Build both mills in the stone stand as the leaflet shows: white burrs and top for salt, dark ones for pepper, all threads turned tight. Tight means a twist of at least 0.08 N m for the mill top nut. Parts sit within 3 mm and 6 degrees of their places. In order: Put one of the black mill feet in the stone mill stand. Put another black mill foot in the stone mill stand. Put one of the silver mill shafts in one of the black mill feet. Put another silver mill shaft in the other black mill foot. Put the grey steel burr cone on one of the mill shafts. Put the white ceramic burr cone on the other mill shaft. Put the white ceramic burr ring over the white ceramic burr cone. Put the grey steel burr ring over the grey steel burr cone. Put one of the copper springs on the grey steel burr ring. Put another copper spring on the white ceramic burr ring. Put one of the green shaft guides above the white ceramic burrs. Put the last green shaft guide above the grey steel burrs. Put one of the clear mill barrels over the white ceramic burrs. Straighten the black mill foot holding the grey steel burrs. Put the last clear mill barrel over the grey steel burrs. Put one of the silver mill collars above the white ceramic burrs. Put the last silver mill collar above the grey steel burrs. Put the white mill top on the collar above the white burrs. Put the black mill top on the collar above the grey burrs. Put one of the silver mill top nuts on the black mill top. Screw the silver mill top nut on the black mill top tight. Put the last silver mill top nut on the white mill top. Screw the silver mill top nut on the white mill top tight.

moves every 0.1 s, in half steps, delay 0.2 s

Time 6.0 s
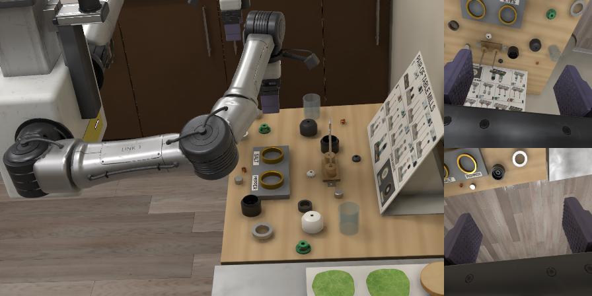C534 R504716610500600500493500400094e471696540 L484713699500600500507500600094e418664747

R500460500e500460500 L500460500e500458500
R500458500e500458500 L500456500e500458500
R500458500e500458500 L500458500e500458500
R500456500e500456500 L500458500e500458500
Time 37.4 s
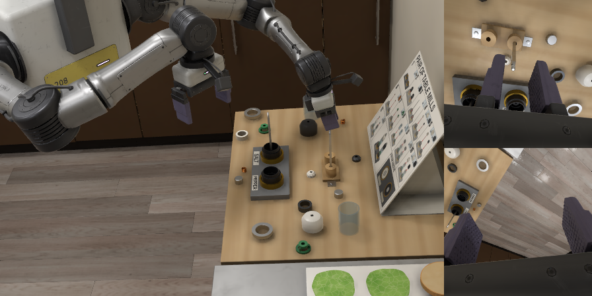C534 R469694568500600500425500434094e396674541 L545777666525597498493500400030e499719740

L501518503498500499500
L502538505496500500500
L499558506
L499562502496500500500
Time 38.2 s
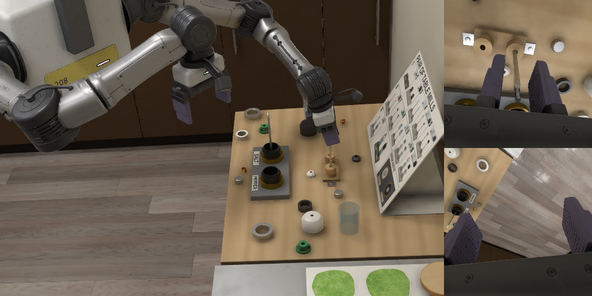C534 R469694568500600500425500434094e396674541 L545792666525597495493497400030e496726738

hold
L500500500
L500500500500500500470
hold
L500500500
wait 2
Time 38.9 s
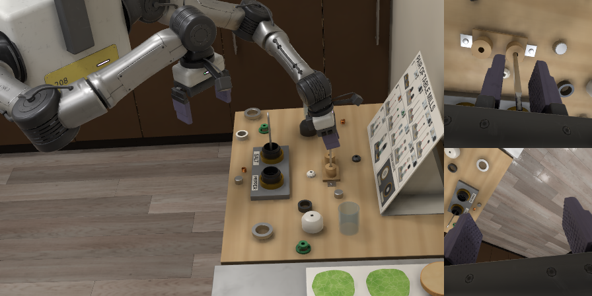C534 R469694568500600500425500434094e396674541 L546793667525597495493497400030e496726738

hold
hold
hold
L500496500
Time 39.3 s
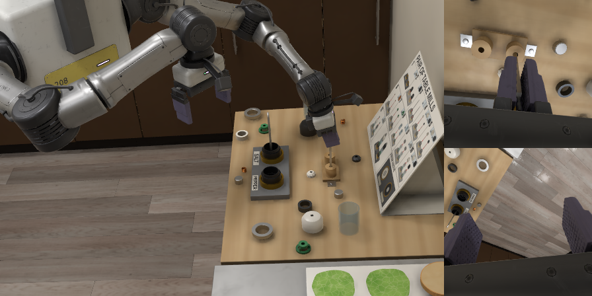C534 R469694568500600500425500434094e396674541 L545793667525597495493497400006e496727738

L500472500
L497444501
L477428499
L450432496502500501500
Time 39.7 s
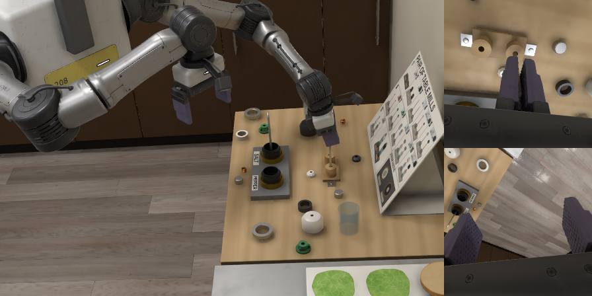C534 R469694568500600500425500434094e396674541 L545789667526597495493497400006e497723740

L419454491
L401474488502500501500
L389488485502500501500
L388490487503500499500e488518503
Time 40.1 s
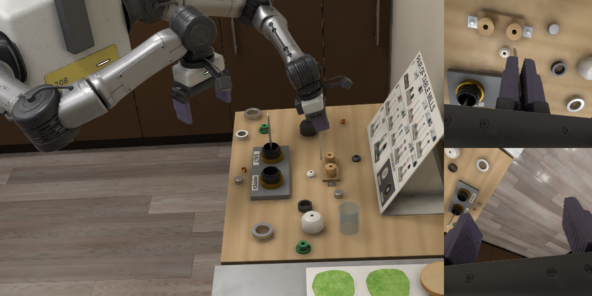C534 R469694568500600500425500434094e396674541 L534777665526597496493497400005e498716744

L391492486
L393496486502500501500
L413512489
L440526492502500501500
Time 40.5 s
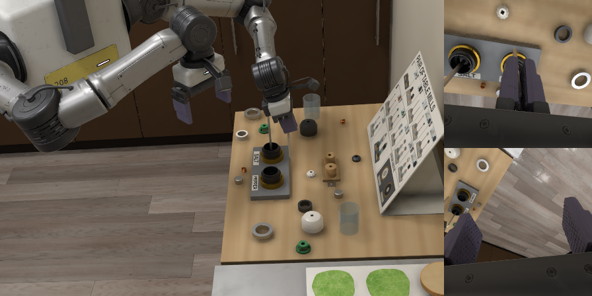C534 R469694568500600500425500434094e396674541 L511775662527596497493499400005e495720744

L469524495
hold
hold
L502500501
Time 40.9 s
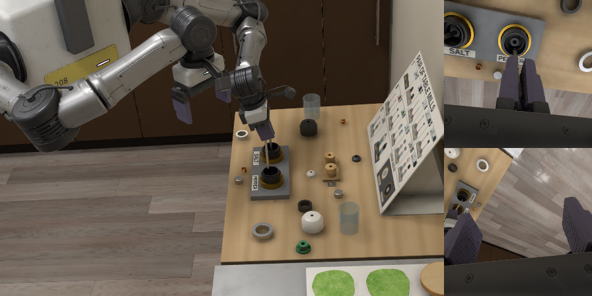C534 R469694568500600500425500434094e396674541 L500779661526596498493500400005e493726743

L500504500
L507518499
L513532499
L511532500
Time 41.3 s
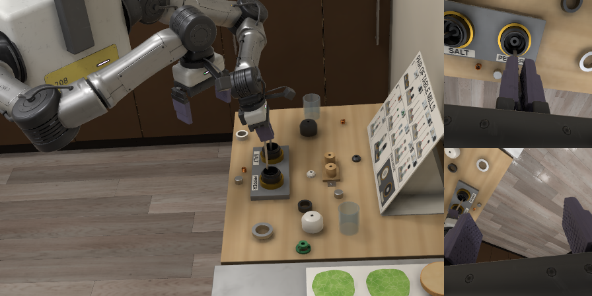C534 R469694568500600500425500434094e396674541 L500779661526596498493500400005e492727743

L504526502
L500522500
L500520500
L500520500
